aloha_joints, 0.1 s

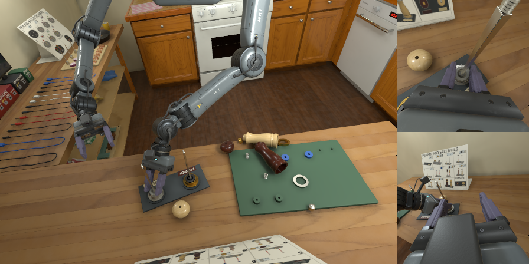R joints 15 43 -41 87 -9 15 38, 580 -171 186, 70 69 -18, 70 -71 0, 78. L joints 26 5 -57 63 14 -44 -139, 612 8 51, 70 -7 -71, -10 -99 0, 32. Torso joints 700. Base. Camera 898 328 686, -64 -28 -71, -29 95 -11
[0.461, 0.086, -0.987, 1.097, 0.249, -0.769, -2.429, 0.34, 0.258, 0.742, -0.720, 1.514, -0.149, 0.268, 0.669, 0.83, 0.700, 0.000, 0.000, 0.000]

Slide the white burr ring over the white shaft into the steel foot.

[0.463, 0.083, -0.988, 1.088, 0.250, -0.765, -2.427, 0.47, 0.258, 0.742, -0.720, 1.514, -0.149, 0.268, 0.669, 0.83, 0.700, 0.000, 0.000, 0.000]
